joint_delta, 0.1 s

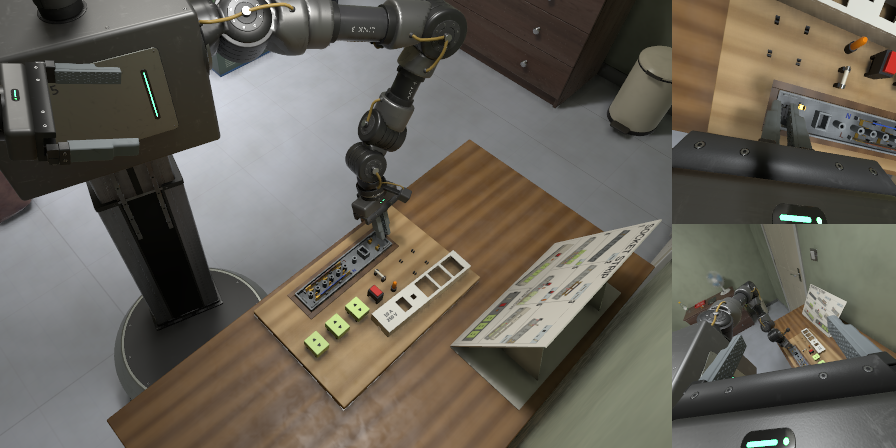R joints 103 32 -48 143 -50 -1 -37, 309 23 692, 7 95 -29, 99 -9 -8, 110. L joints 53 80 -131 119 9 -44 -71, 254 497 67, 34 13 -93, 33 -94 -1, 10. Torso joints 886. Camera 862 21 1157, -51 29 -81, 45 89 3

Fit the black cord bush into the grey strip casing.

R499501500499500501499500 L469509513482533537454491
